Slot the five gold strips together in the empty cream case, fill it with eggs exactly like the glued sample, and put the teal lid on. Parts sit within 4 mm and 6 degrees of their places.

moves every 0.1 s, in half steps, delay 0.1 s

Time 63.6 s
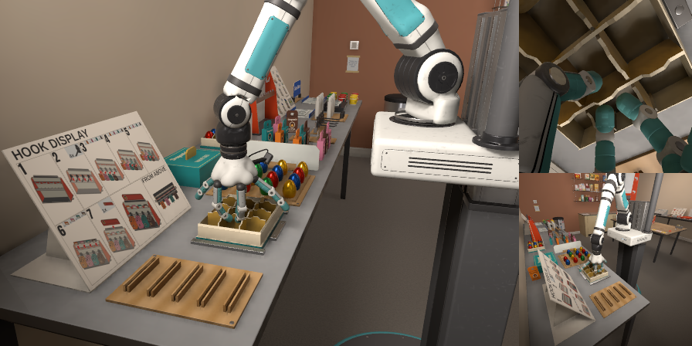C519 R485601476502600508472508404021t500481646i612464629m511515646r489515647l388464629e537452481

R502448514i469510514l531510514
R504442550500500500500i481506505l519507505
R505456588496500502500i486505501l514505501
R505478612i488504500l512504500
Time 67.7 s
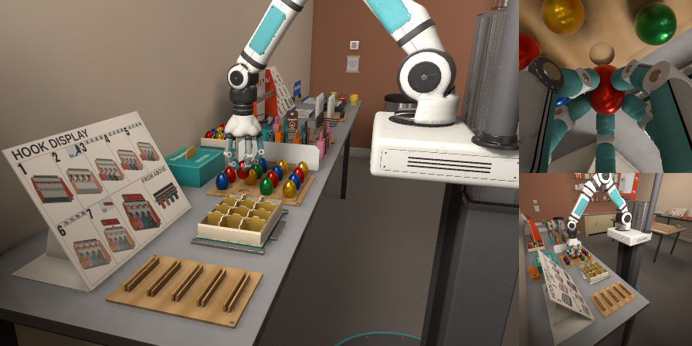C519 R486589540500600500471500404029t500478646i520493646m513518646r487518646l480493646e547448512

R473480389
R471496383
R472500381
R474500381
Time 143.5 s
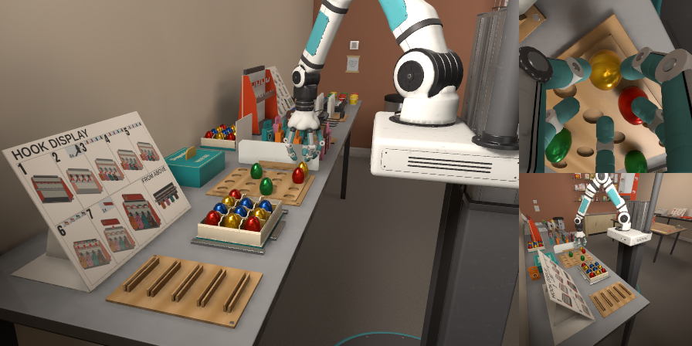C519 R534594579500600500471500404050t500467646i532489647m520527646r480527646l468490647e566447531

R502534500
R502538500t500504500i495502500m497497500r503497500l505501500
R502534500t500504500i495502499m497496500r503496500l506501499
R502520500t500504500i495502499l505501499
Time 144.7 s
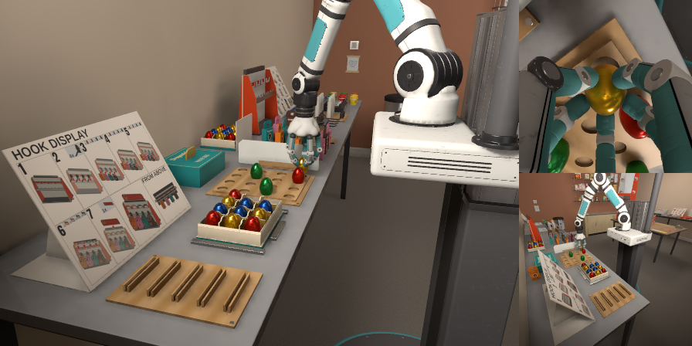C519 R534597579500600500471500404030t500476646i522493646m514518646r487518646l479493646e564449534

R475432455l512504494
R460444427
R449466406l511503495
R443488398
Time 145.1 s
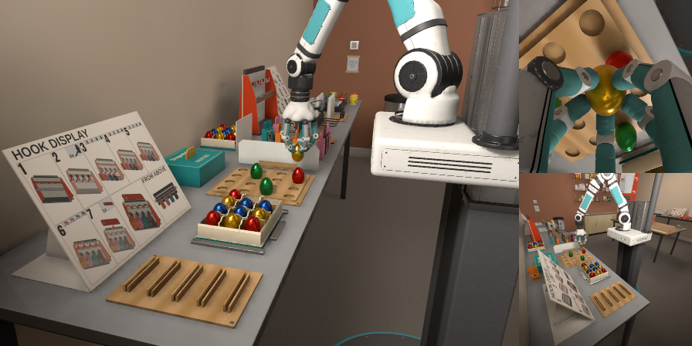C519 R528584567500600501471501404029t500477646i521493646m513518646r487518646l479494646e568441521

R441498394
R439500394498500500500
R439500394
R441500394
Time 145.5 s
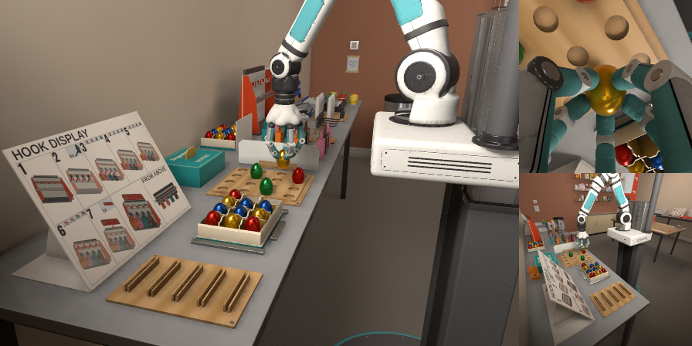C519 R516584547501600501471501404029t500477646i521493646m513518646r487518646l479493646e565439511

R441498394
R443500396
R447504404
R451510414
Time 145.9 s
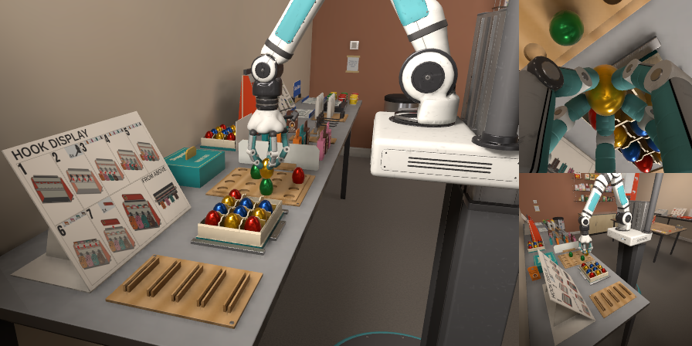C519 R502584520501600501471501404029t500477646i521493646m513518646r487518646l479493646e561439502

R460524431
R471538451
R485544474
R496544492
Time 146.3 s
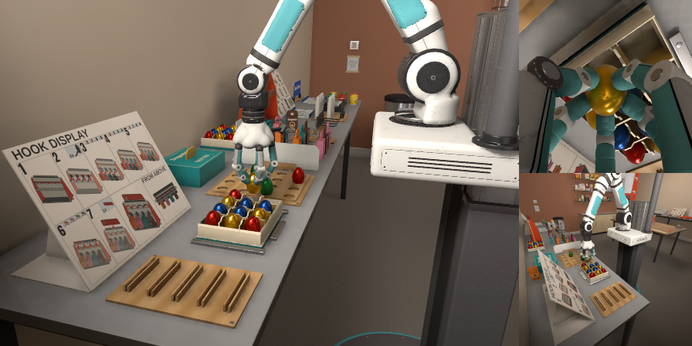C519 R495590507501600500471501404029t500477646i521493646m513518646r487518646l479493646e552442497

R502536500
R502524502
R502510502
hold
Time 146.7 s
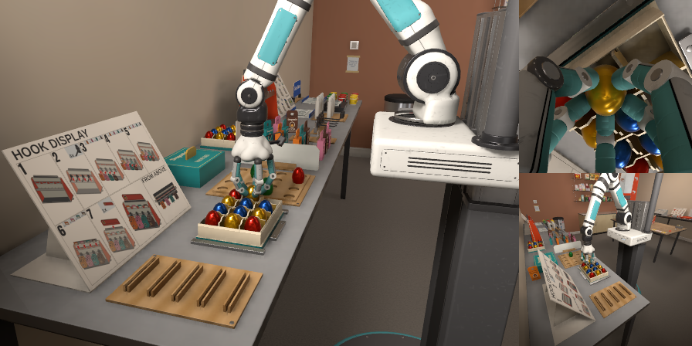C519 R494597506501600500471500404029t500477646i521493646m513518646r487518646l479493646e545447498

hold
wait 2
R504498502
R504498504i488502494m494492495r507492495l512503494
hold
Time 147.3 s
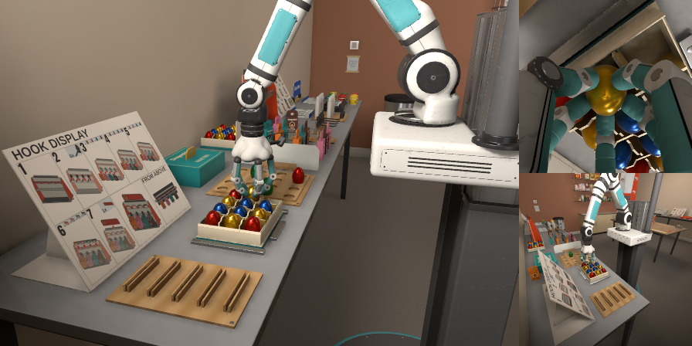C519 R494597506500600500471500404029t500477646i521493646m513518646r487518646l479493646e545447498

hold
hold
Rt500497499i502499500m501502500r499502500l498499500
hold
Rt500497500i502499500m501502500r498502500l498499500
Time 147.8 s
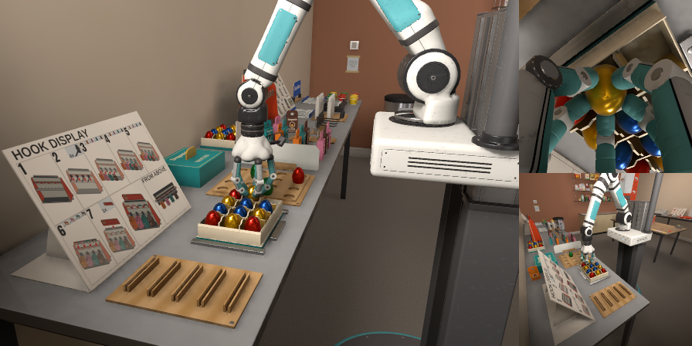C519 R494597507500600500471500404032t500475645i522493646m514519646r486519646l478493646e545447498

Rt500496500i502499500m501502500r498502500l498499500
Rt500496501i502500500l498499500
Ri502500500m502502500r499502500l498499500
Rt500498501i503499500m502503500r498503500l497499500
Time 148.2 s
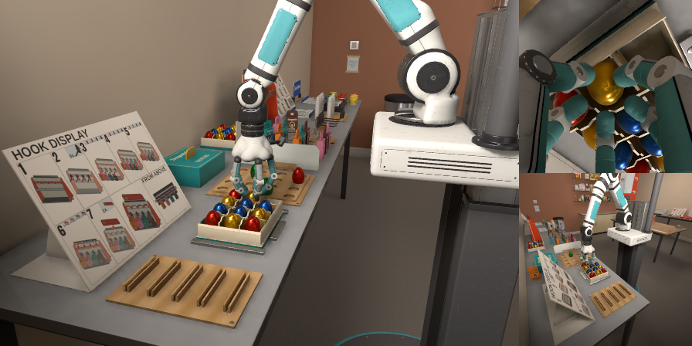C519 R494597507500600500471500404038t500471646i525492646m516521646r484521646l476492646e545447498

Ri503499500m502503501
Ri503499501m502503501r498503501l497499501
Ri503499501l497499501
Rl497499500
hold
R502496500t500498500i502499500m501501500r499501500l498500500
